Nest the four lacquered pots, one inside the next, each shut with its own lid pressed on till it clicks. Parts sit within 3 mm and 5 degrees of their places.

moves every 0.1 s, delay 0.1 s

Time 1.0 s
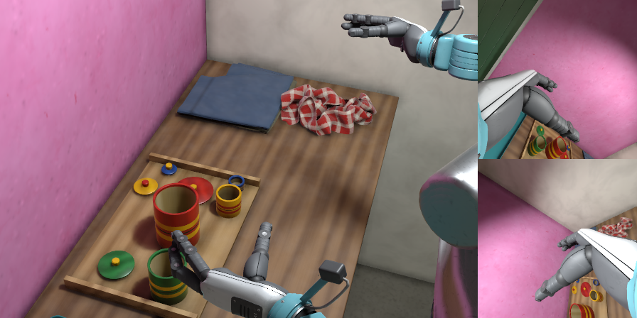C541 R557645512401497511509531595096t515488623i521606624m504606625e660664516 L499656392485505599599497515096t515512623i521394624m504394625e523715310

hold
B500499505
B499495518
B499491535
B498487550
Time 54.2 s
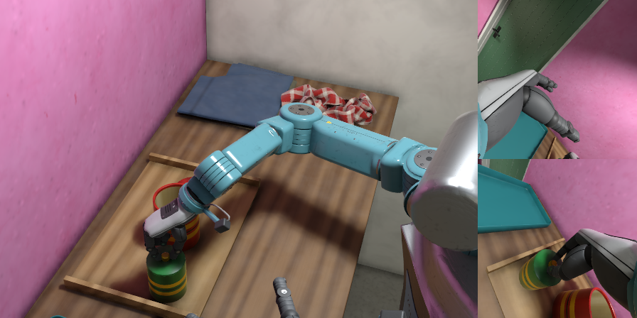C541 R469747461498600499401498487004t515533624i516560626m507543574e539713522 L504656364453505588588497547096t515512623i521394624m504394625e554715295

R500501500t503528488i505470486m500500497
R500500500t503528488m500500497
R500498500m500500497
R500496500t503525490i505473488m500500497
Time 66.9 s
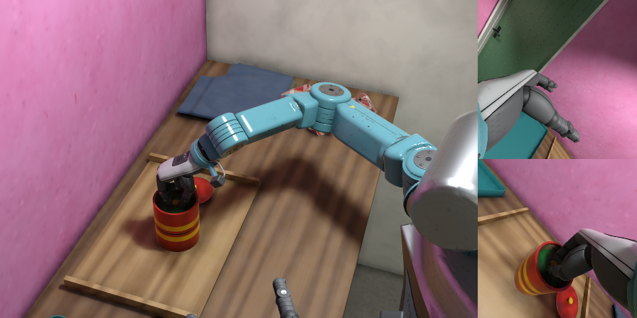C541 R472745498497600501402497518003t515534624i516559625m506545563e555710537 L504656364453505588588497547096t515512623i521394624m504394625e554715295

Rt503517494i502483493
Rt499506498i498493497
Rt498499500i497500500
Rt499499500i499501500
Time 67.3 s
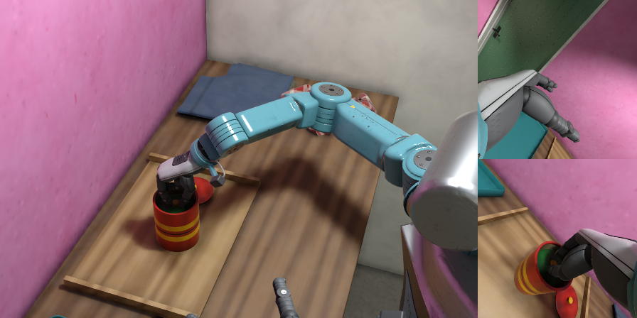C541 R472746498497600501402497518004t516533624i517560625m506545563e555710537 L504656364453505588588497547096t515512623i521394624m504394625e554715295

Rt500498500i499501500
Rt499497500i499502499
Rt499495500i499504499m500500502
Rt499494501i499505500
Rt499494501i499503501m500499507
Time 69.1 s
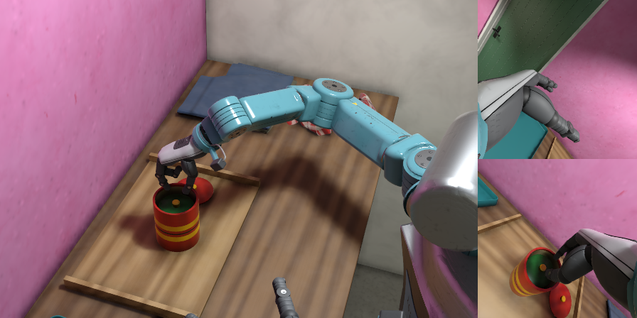C541 R473734501493600496404494526013t515526624i515566625m507543574e557707538 L504656364453505588588497547096t515512623i521394624m504394625e554715295

R510501529491514507500
R511508531491515506500
R511514533492515505500
R511519534492516505500
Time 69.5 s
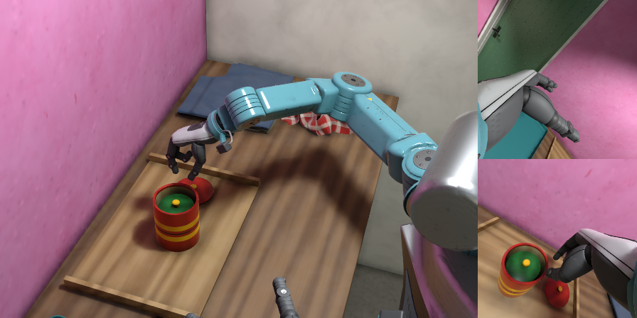C541 R476735512483598487411491544012t515528625i515566625m507543574e567707543 L504656364453505588588497547096t515512623i521394624m504394625e554715295

R511523535493516504500
R511526536493517502500
R510530535494517501500
R509532533495517500500
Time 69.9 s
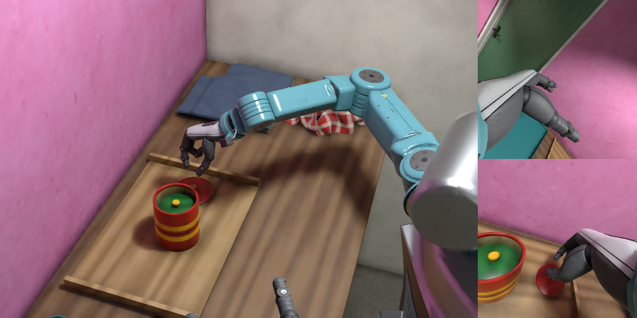C541 R481745526474595482425492565012t515528625i515566625m507543574e579707547 L504656364453505588588497547096t515512623i521394624m504394625e554715295

R506530525496515499500
R503525516497512499500
R501516508498507499500
R500507502
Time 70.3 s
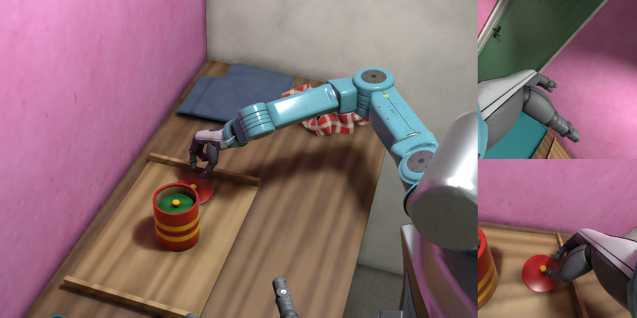C541 R483757536472594481440498580012t515528625i515566625m507543574e582707547 L504656364453505588588497547096t515512623i521394624m504394625e554715295

R500502500500501500500
hold
hold
hold
R498503499t500499500
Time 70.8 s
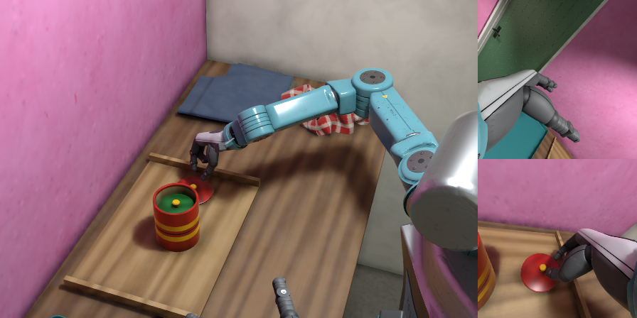C541 R483758536471594482440498580012t515528625i515566625m507543574e581708547 L504656364453505588588497547096t515512623i521394624m504394625e554715295

R497506498
R494512497
R493517497500499500500
R493518496
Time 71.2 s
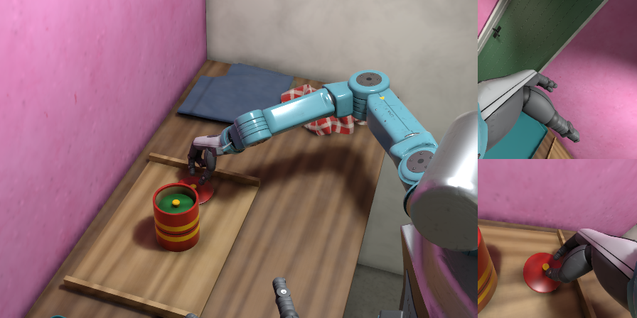C541 R481762535472594482440498580012t515527625i515566625m507543574e580709547 L504656364453505588588497547096t515512623i521394624m504394625e554715295

R494516497
R496511498
hold
R500501500
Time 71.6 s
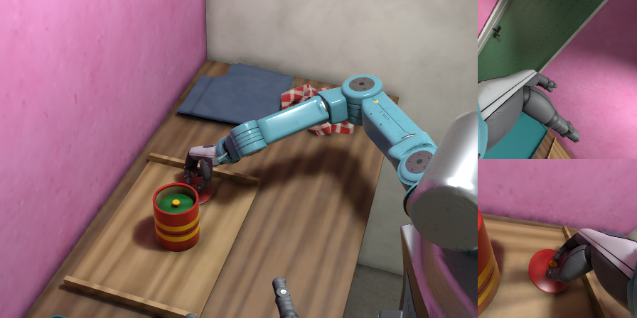C541 R479767534472594481440498580012t515527625i515566625m507543574e577711546 L504656364453505588588497547096t515512623i521394624m504394625e554715295

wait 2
Rt500506500i500496500
hold
Rt500506500
Rt500506499i500496500
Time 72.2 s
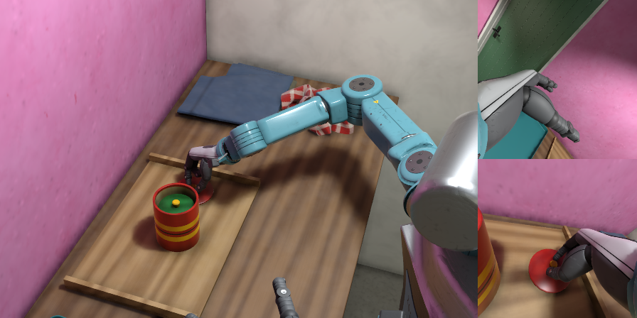C541 R479768534472594481440498580006t515532625i516563625m507543574e577711546 L504656364453505588588497547096t515512623i521394624m504394625e554715295

Ri500496500
Rt500502499i500499499
Rt501505498i501495498m500500499
Rt501510497i501491497m500500497
R500496500
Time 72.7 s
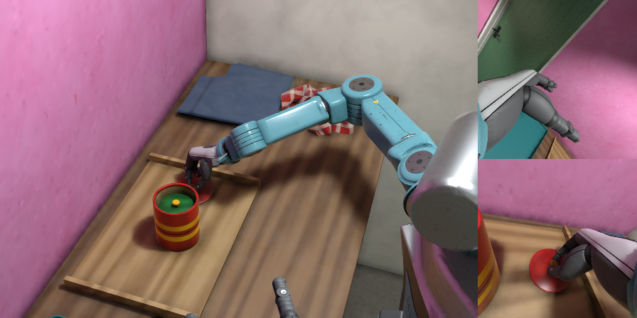C541 R479768534472594481440498580004t515534624i516562625m507543573e577711546 L504656364453505588588497547096t515512623i521394624m504394625e554715295

R500489500m500500497
R500477499m500500497
R500466498m500500497
R499457496500501500500m500500497
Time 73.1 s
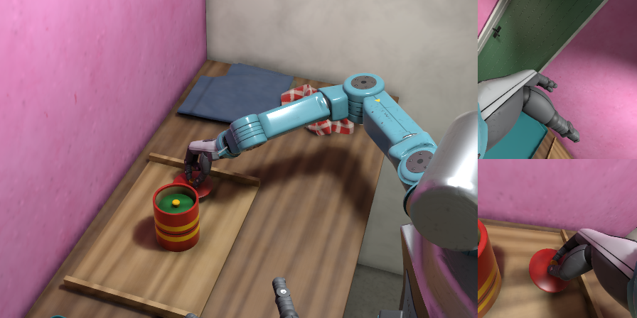C541 R479759534472594481440498580003t515534624i515561625m507544569e577710546 L504656364453505588588497547096t515512623i521394624m504394625e554715295

R498451494e496489500
R498450490i502491497m500500497e492491498
R498450486500501500500e486493496
R497455480m500500497
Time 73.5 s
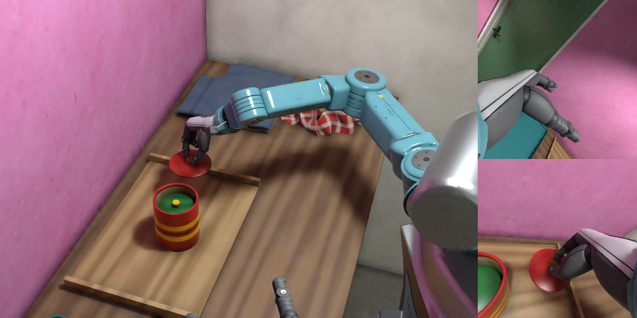C541 R478741531471594482441497580003t515534624i516561625m507544566e576707546 L504656364453505588588497547096t515512623i521394624m504394625e554715295

R494458473500502500500
R493467466500503500500
R492479459500503500500m500501499
R492494455500504500500
